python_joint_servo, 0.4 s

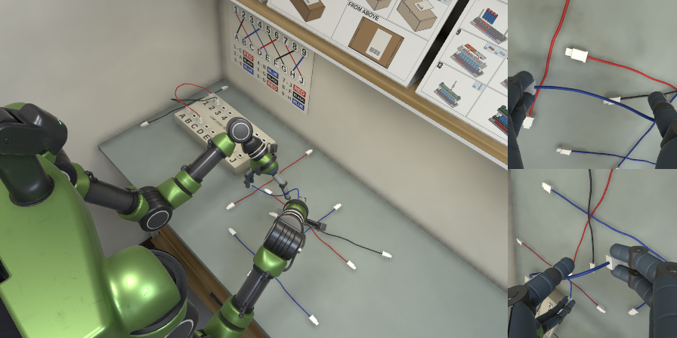R joints -6 5 126 25 -65 160, 584 -99 130, 43 25 -87, -75 -43 -50, 38, tips 0 -28 145, 12 27 147, -12 27 146. L joints -5 27 92 44 -94 126, 633 80 65, 4 -14 -99, 31 -94 14, 123, tips 0 70 146, 12 -69 146, -12 -70 146. Torso joints 519. Base. Camera 4 -576 1218, 43 49 -76, 75 -66 0
right.servo_j([-0.102, 0.090, 2.203, 0.437, -1.137, 2.794])
right.gripper.move(0.038)
right.move_thumb(0.000, -0.028, 0.145)
right.move_index(0.012, 0.027, 0.147)
right.move_middle(-0.012, 0.027, 0.146)
left.servo_j([-0.084, 0.469, 1.610, 0.760, -1.640, 2.207])
left.gripper.move(0.123)
left.move_thumb(0.000, 0.070, 0.146)
left.move_index(0.012, -0.069, 0.146)
left.move_middle(-0.012, -0.070, 0.146)
torso.move(0.519)
base.move(0.000, 0.000, 0.000)

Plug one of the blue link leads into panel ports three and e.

right.servo_j([-0.105, 0.080, 2.279, 0.437, -1.120, 2.787])
right.gripper.move(0.037)
right.move_thumb(0.000, -0.028, 0.146)
right.move_middle(-0.012, 0.026, 0.147)
left.servo_j([-0.053, 0.377, 1.851, 0.727, -1.522, 2.323])
left.move_index(0.012, -0.067, 0.147)
left.move_middle(-0.012, -0.072, 0.146)
base.move(0.000, 0.000, 0.001)
